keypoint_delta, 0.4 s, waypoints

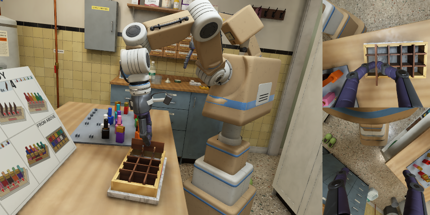R 190 83 1222, 0 100 0, -68 0 -73, 126, tips 0 -74 146, 0 74 147. L -11 272 581, 22 97 3, -12 5 -99, 0, tips 0 7 145, 0 -7 146. Base. Camera 1223, 3 27 96, 99 -10 0

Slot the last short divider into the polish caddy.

R500500500500500499500500499 L502503499492502501491502501t500480488i500531480 B500500500
